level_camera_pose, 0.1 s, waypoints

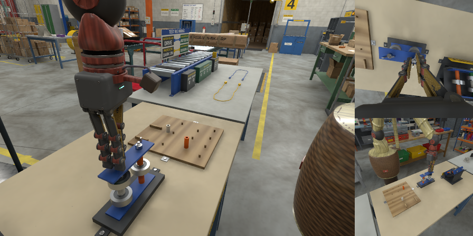R -116 251 312, -1 100 0, -23 0 -97, 13. Base. Camera 396, 1 45 89, 100 -3 0
R471563328499600500477500403013 B500500500

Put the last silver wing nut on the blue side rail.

R471563328499600500457500410009
